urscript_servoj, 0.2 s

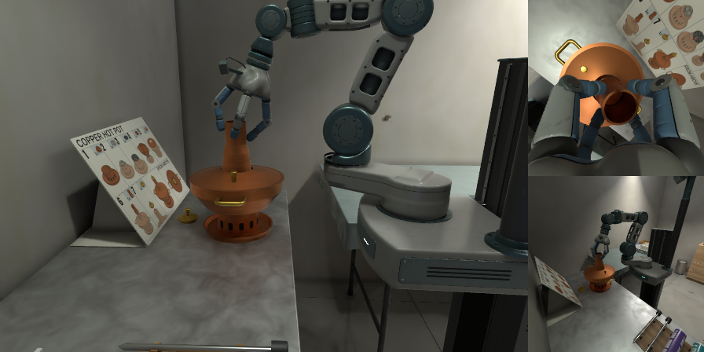R joints 34 -23 -30 129 -10 61 84, 471 -110 1089, 33 2 -94, 9 -100 1, 51, tips 0 -34 157, 37 0 157, 0 36 157, -37 0 157. Torso joints 590. Base. Camera 328 739 1223, 8 -96 -28, -100 -9 0
servoj([0.5909, -0.3989, -0.5239, 2.2574, -0.1773, 1.0703, 1.4622])
rq_move(175)
set_thumb([0.000, -0.034, 0.157])
set_index([0.037, 0.000, 0.157])
set_middle([0.000, 0.036, 0.157])
set_ring([-0.037, 0.000, 0.157])
set_torso([0.590])
set_base([0.000, 0.000, 0.0000])

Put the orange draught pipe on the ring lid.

servoj([0.5913, -0.3989, -0.5249, 2.2521, -0.1791, 1.0754, 1.4641])
rq_move(156)
set_thumb([0.000, -0.043, 0.157])
set_index([0.045, 0.000, 0.157])
set_middle([0.000, 0.044, 0.157])
set_ring([-0.045, 0.000, 0.157])
